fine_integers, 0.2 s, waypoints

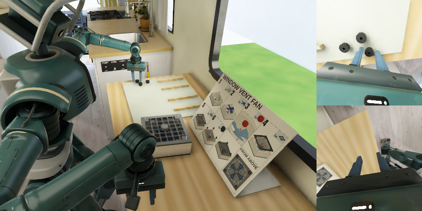R 294 -397 1028, 0 2 -100, -100 2 0, 43. L 361 538 889, 0 0 -100, -96 29 0, 36. Base. Camera 281 -722 1543, 14 81 -56, 99 -17 0
29409,-39710,102814,-21933,22302,215,4253,36080,53767,88903,-18744,25142,-7,3557,0,0,0

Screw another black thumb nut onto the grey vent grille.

29400,-39738,102794,-21931,22303,215,4253,36072,53765,88932,-18720,25151,-7,1757,0,2,0
